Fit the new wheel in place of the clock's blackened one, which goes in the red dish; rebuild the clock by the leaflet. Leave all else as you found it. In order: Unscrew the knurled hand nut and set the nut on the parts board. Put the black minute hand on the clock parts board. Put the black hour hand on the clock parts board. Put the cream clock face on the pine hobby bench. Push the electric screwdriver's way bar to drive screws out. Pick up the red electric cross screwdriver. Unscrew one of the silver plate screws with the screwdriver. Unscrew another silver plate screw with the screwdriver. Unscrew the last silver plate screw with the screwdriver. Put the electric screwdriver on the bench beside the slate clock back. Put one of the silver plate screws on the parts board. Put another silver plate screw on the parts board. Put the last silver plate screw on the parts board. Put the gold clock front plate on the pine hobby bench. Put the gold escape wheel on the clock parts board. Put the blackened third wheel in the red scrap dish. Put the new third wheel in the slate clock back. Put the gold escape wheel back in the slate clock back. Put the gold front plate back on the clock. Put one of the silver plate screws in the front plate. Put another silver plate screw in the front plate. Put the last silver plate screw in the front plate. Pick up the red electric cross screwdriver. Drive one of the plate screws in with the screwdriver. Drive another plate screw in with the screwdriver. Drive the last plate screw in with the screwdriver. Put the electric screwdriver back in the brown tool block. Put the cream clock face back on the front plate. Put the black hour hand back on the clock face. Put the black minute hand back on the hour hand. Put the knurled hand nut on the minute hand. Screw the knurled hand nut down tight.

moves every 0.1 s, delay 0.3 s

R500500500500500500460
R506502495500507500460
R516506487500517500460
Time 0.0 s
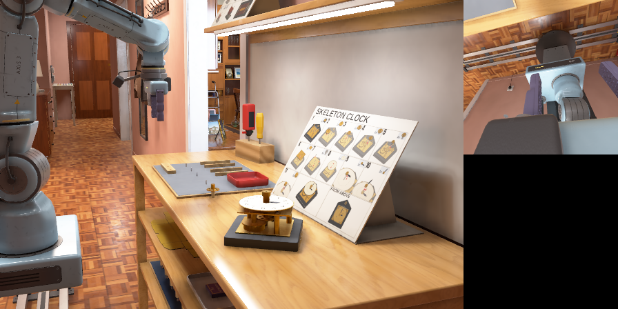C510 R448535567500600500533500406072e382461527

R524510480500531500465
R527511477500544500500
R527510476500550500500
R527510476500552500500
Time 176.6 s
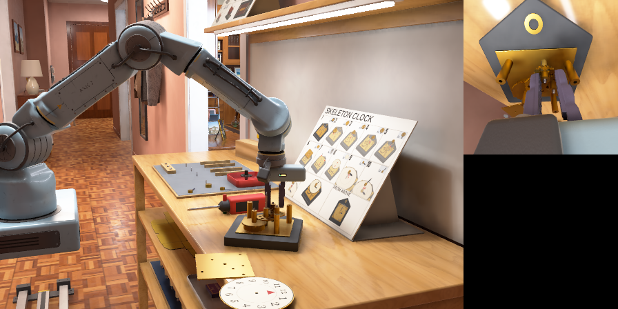C510 R522582519500600500600500497018e452489518

R499497500
R499486500499499498500
R500474500497498494500
R501462498494497487500
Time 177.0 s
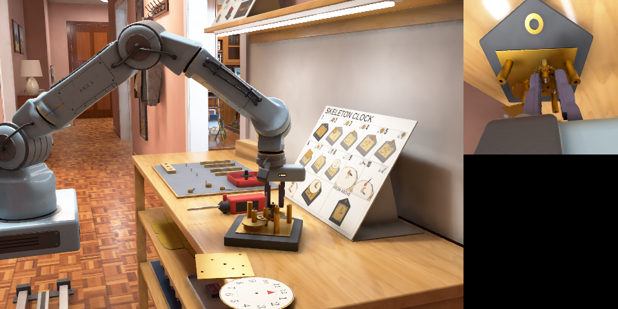C510 R522582519500600500600500497018e452489518

R501457495492496481500
R498460489492496477500
R493469484493496476500
R489480478495497478500
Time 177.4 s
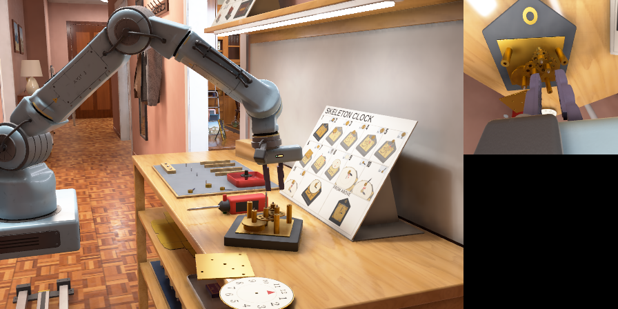C510 R522569518514599494599486501018e446481520

R485490476497498480500
R485500475499499482500
R484506475500499482500
R484509476502499483500
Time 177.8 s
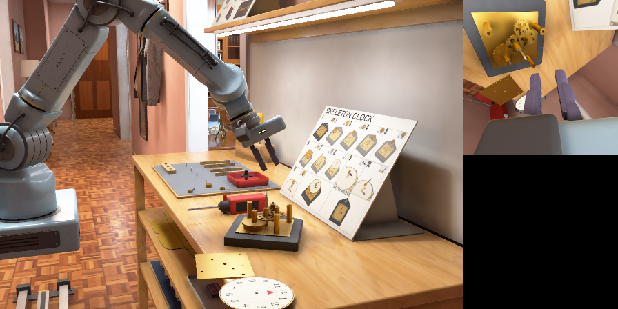C510 R519558511547588487588454508018e430466522

R484509476503499483500
R484510475503499483500e497504476
R484511476504499484500e498507469
R484510476505499484500
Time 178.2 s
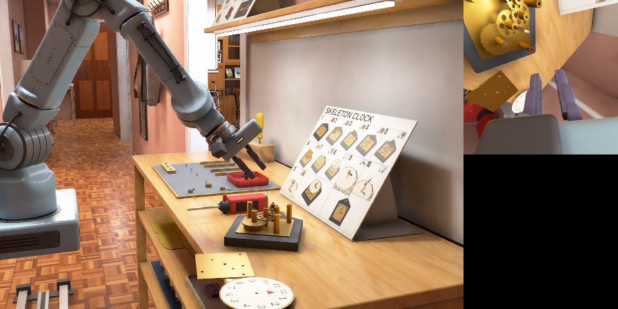C510 R512560500568573489573433508018e424462520

R484510477505498484500
R484510477505498484500
R483510476505498483500
R483510476505497483500
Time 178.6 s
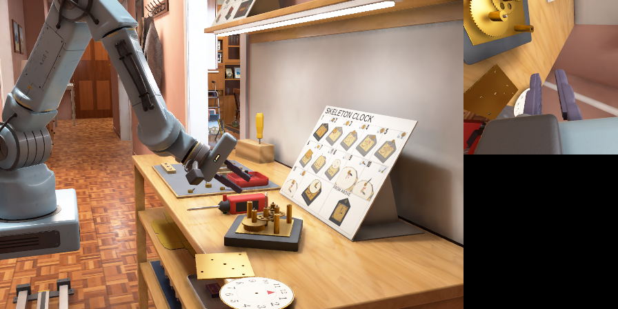C510 R504564490584555494555417504018e423465509

R483510477504495484500
R482510476503494483500
R481510475502494483500
R479512473501494484500
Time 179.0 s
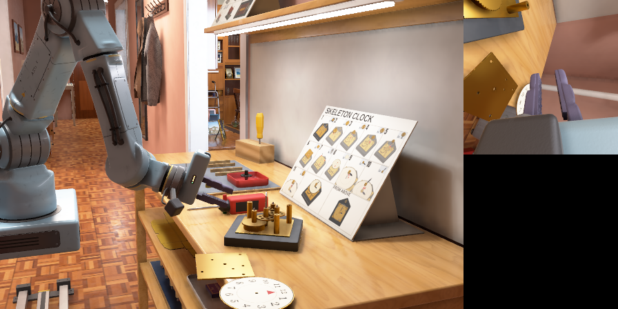C510 R497568480594533501533406499018e423473491

R478513472499494485500
R479513473498495489500
R482511477499498493500
R490506486
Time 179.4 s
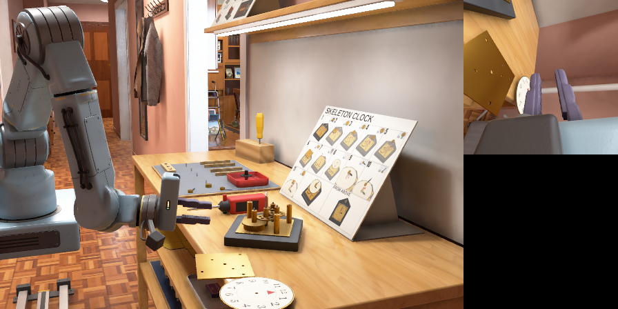C510 R488573469599509510509400498018e418487471

R497502495
hold
hold
R497512504
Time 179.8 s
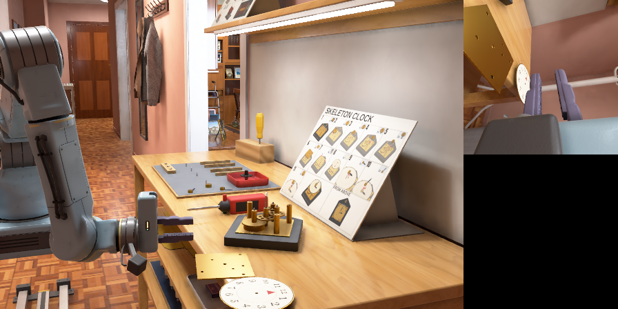C510 R482576461599500512500400500018e412497460

R495525509
R494533511
R494535512
R496533512
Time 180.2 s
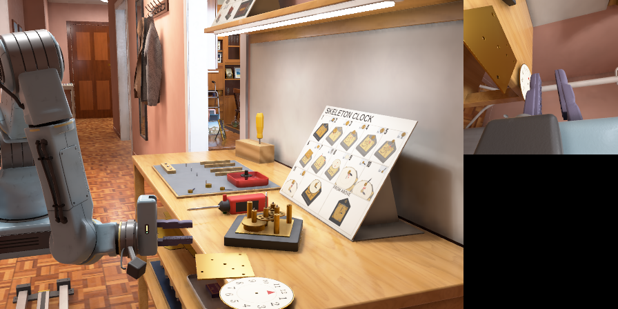C510 R481580462599500512500400500018e413498459

R499528511
R506517507
R512507504
R513501503
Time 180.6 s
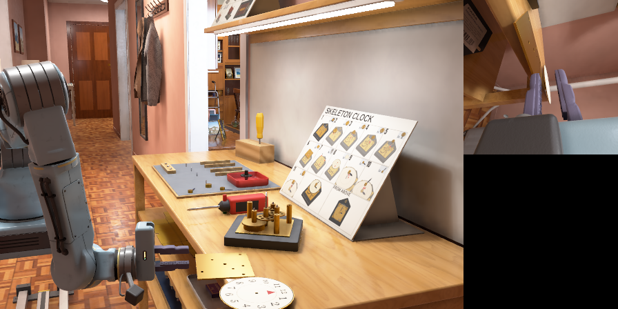C510 R479594467599500512500400500018e416512454

R511500502
R511500501
R510500501
R506500501
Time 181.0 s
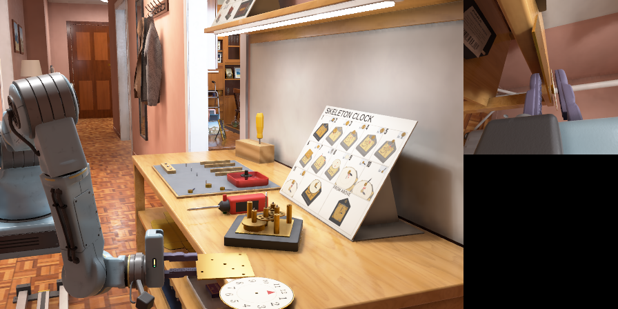C510 R484597469599500512500400500018e420517454

hold
hold
hold
hold
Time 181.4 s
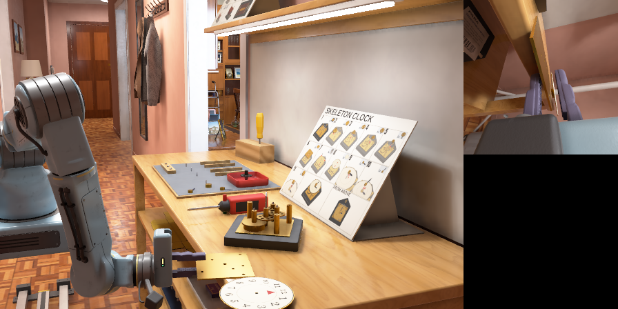C510 R487597469599500512500400500018e422517455

R500498500500500500481
R500497500
hold
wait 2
R500500500499500500500
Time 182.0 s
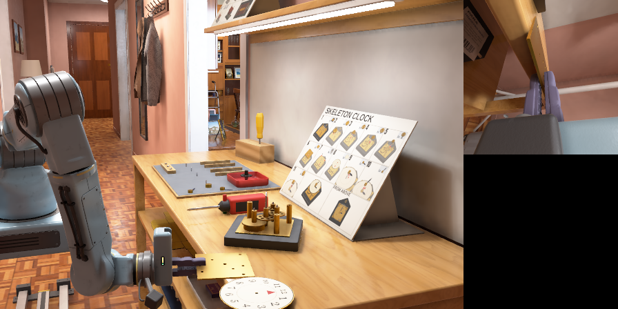C510 R487596469599500512500400500003e422516455

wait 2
R500492500499499499500
R501481501500497498500
R505468506503491494500
R509461511506485491500
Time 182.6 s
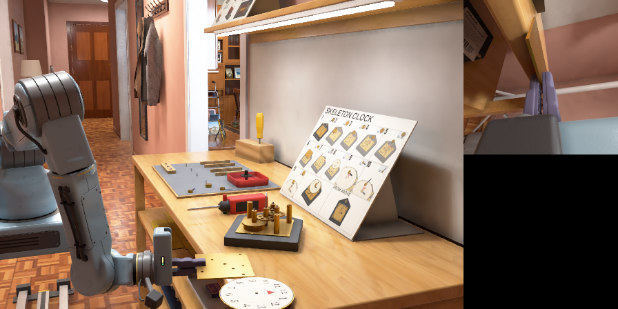C510 R487596469599500512500400500003e422516455

R514463515507481491500
R517469519506478492500
R520478521505476493500
R520483522504476495500
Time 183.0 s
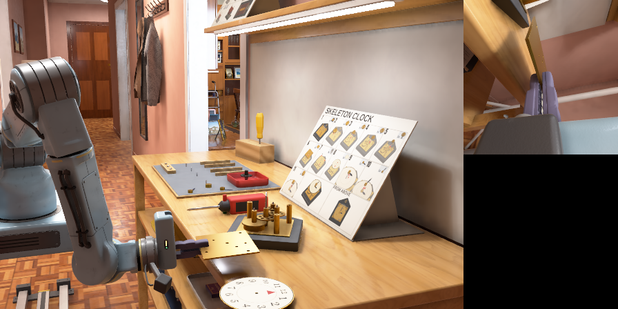C510 R489585472597492525493400495003e419509457

R520488522503475497500
R520489523501475498500
R521491522498476499500
R520491523496476500500
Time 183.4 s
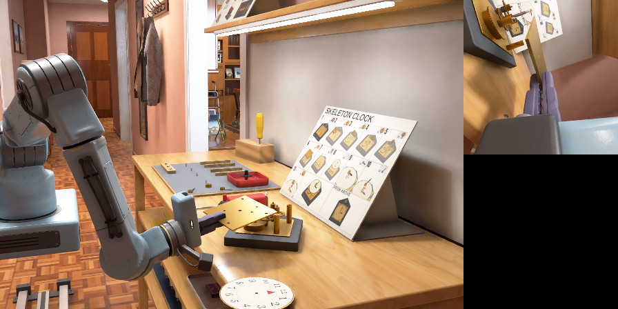C510 R497574481581481555488402484003e423509459

R520492522494476501500
R520492521492477502500
R521492521491480502500
R521492521490483501500
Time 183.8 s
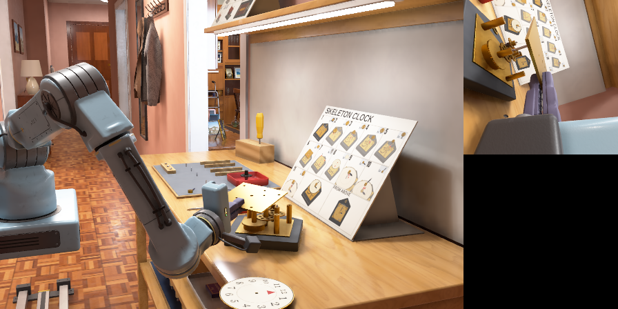C510 R506570490554482582494402483003e432514463

R516498517493488500500
R511502511496493500500
R505502505
R502500501
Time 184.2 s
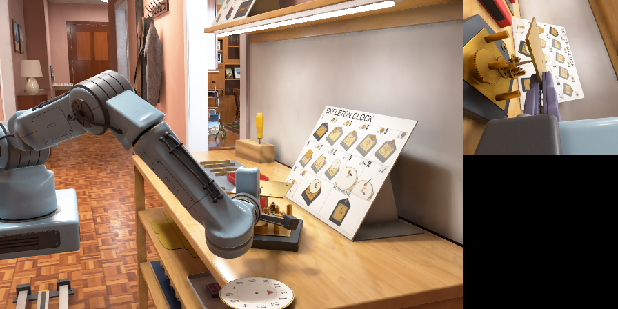C510 R514567499526496597500400496003e442517471

R500500500
hold
hold
R499502501
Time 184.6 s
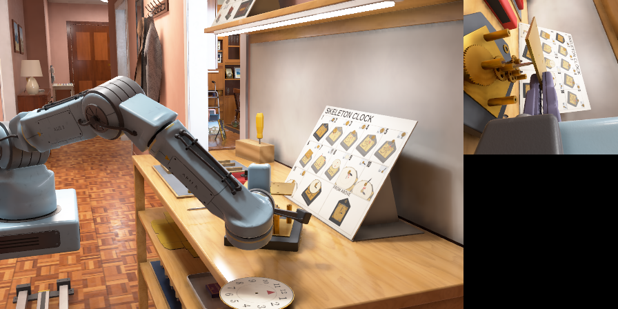C510 R517568502520500598500400500003e445520474

R498505502
R498504502
hold
hold
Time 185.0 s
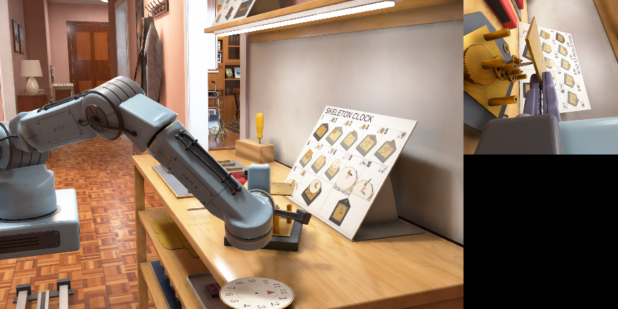C510 R517569503520500598500400500003e445520474

R500503500
R500506500
R500505500
hold
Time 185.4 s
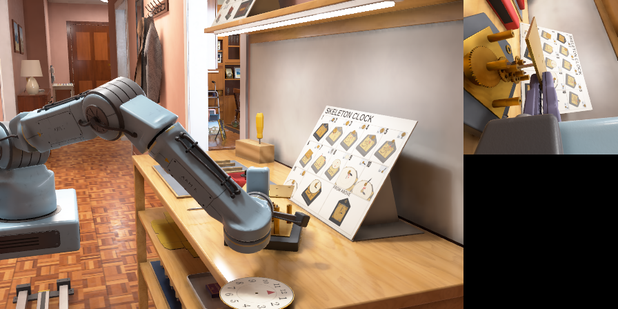C510 R517570503520500598500400500003e445520474

hold
R500500500
R500497500
hold
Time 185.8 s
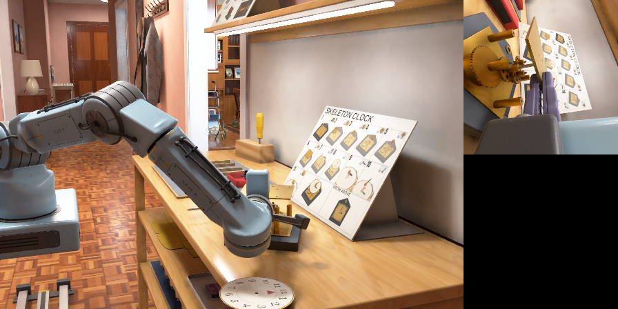C510 R517571503520498598499400498003e446522474

R499497500
hold
R500499500
hold
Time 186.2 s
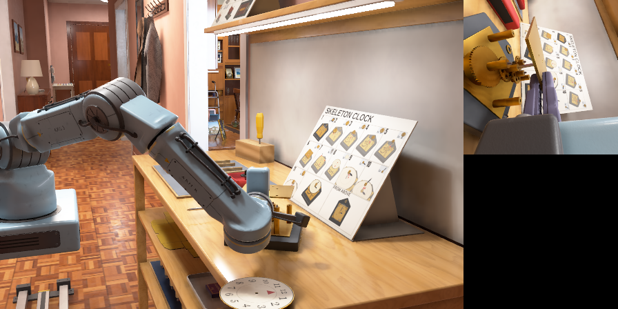C510 R517570503520500598500400500003e445520474

hold
R499503501
R499506501
hold
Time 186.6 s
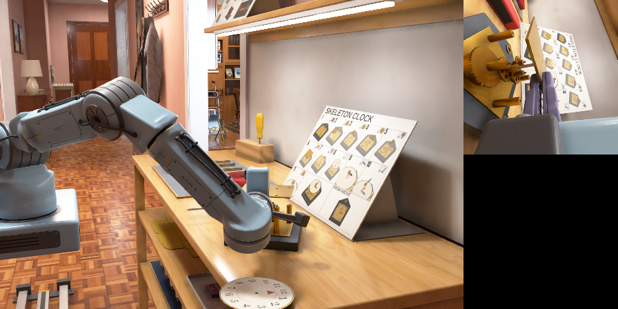C510 R517570503520500598500400500003e445520474

hold
R499504500
hold
hold
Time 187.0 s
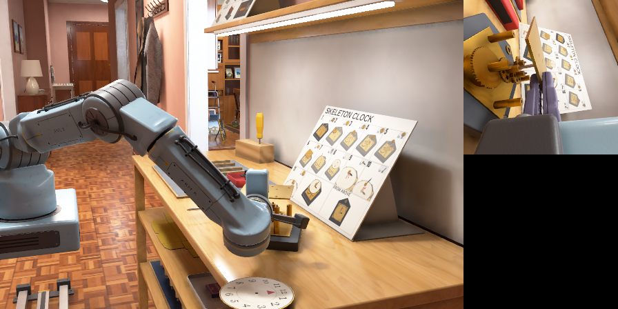C510 R517571503520498598499400498003e446521474

R500500500
R500497500
R500497499
R501497498
R501499498
hold
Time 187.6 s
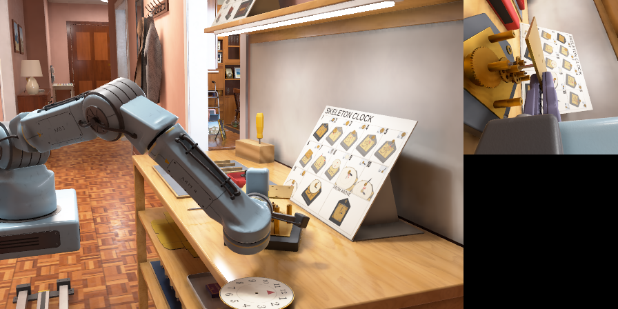C510 R517570503520500598500400500003e445520474

hold
hold
R500503500
R500506500
hold
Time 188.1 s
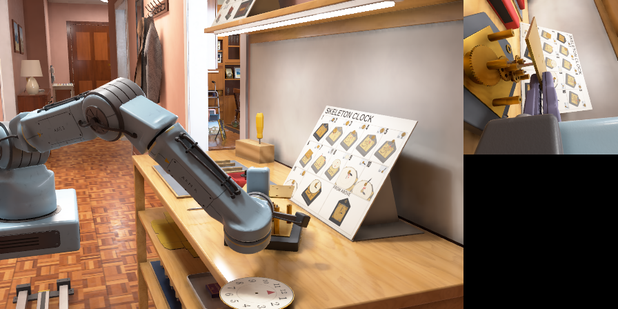C510 R517570503520500598500400500003e445520474

R500501501
hold
hold
R500504500
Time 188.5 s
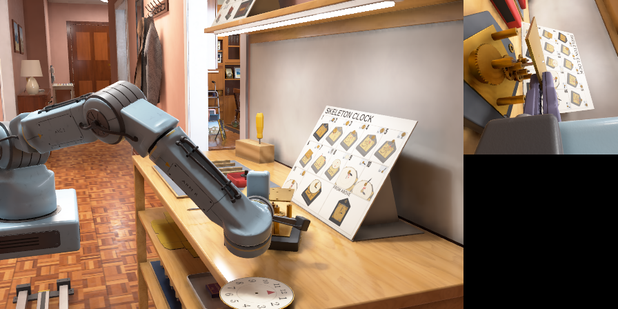C510 R517572502520500598500400500003e446522474

R500509500
R500512500
R500512501
R500510500
R500508500
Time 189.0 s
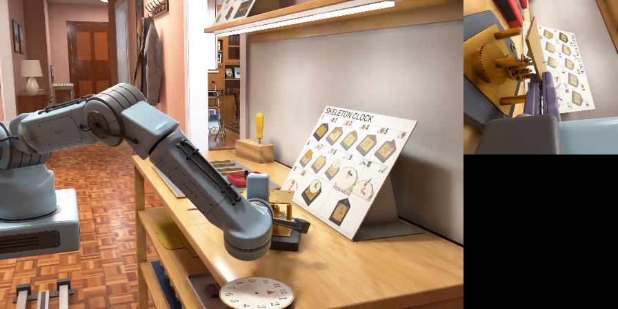C510 R517574502520500598500400500003e446523474

R500506500
R500504500
R500504501
hold
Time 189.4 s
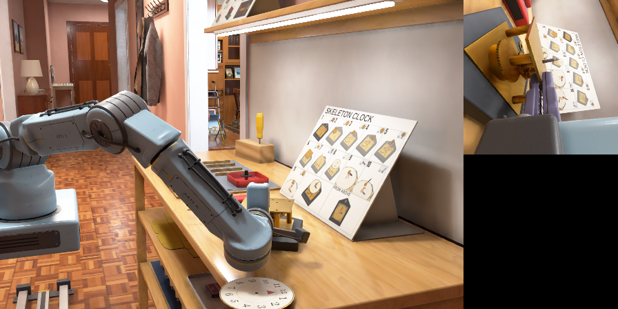C510 R517578502520500598500400500003e447527474

hold
R500501500499500500510
hold
R500502500
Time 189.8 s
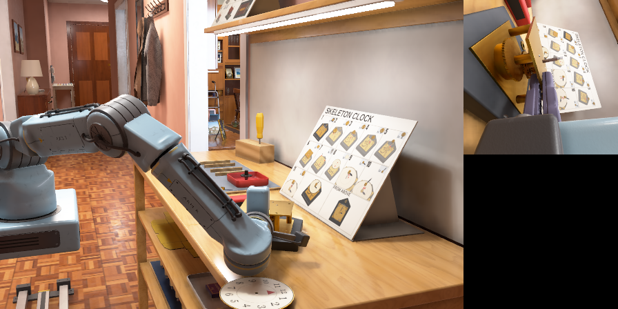C510 R517580502520499598500400499003e447528473

R500502498
R498502490
R496500483
R496497482500501500500
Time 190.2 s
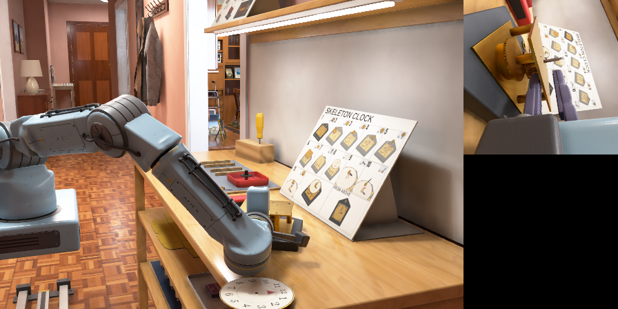C510 R517580502520500598500400500016e447528474

R497493486
R499478492500503502500
R500462497500506504500
R500448503500508506500
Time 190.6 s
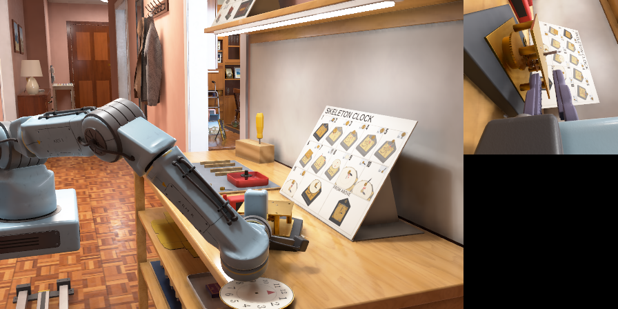C510 R516580496521500598500400500016e446530471

R499444506501510509500
R496451516504513514500
R492464526506515519500
R489481533507513522500
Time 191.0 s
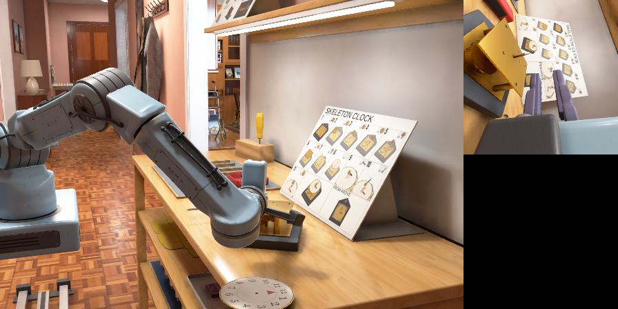C510 R516562495530502595508400499016e441516471

R487492537508512523500
R487501537508513524500
R487506535506513524500
R487509535504513524500
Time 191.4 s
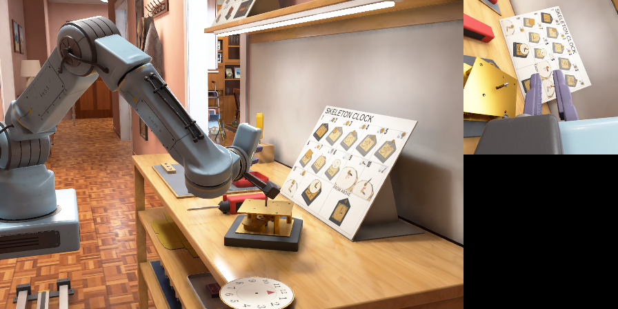C510 R512549507547505588535407487016e433491480

R486509538502513524500
R485510541500513523500
R484511542499513524500
R482511545498513524500
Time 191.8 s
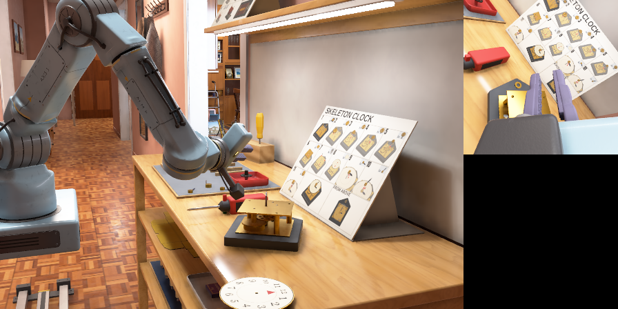C510 R506552523560518578561427470016e429478492

R480511550496513523500
R478512553494513522500
R477514555493512522500
R475514558493512522500
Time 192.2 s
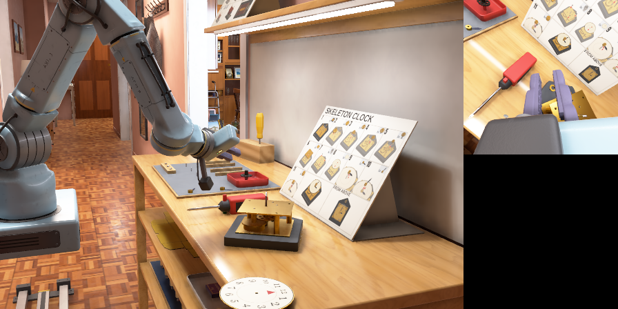C510 R498557542563542565576452457016e425466509

R475513556493512520500
R477511553493510517500
R479510549493509514500
R481510544493509513500
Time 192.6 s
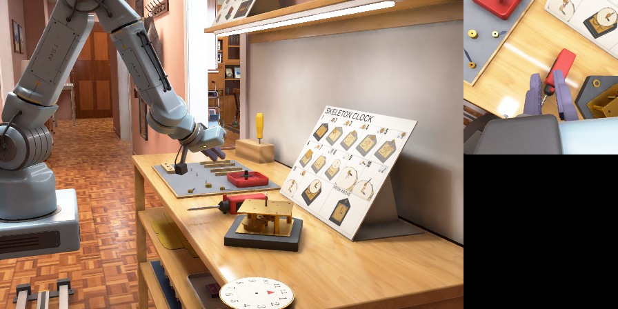C510 R488563566556567549580473446016e419459529

R482508541494508512500
R483507538495508511500
R483508538495509510500
R482509540495510510500
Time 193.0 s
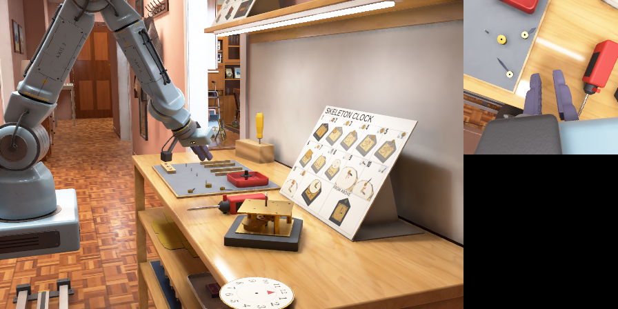C510 R479567586545582534576483438016e416457546

R482509542495511511500
R480509546494513512500
R476511554493516514500e500516541
R474511558494518514500
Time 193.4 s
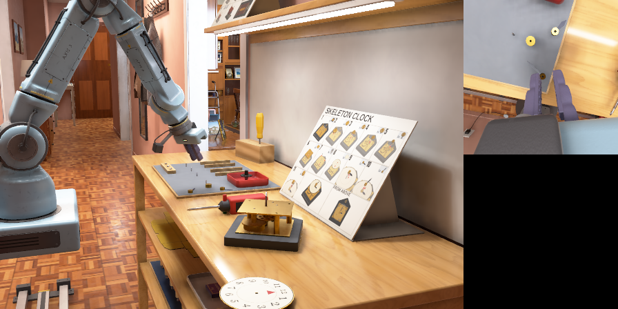C510 R471571603536591521569490428016e414458562

R474511558495519514500
R473511558496517513500
R474512559496514513500
R475511558498510511500
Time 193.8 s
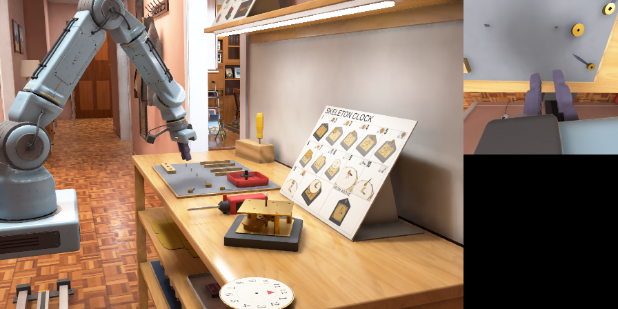C510 R461575626520598506550495414016e413465579

R476510557500506507500
R479508548501502504500
R485507536501500502500
R492504521501500501500
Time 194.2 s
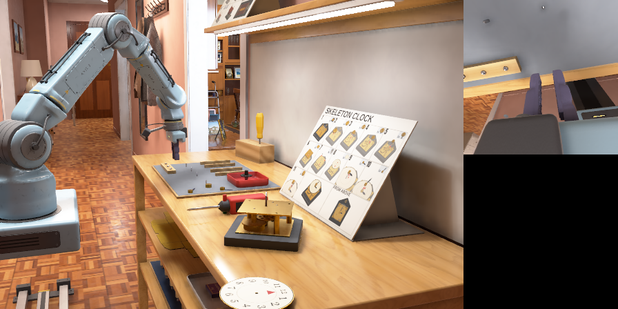C510 R450580652503600499533498406016e414477596

R497501508
R500500501
hold
hold
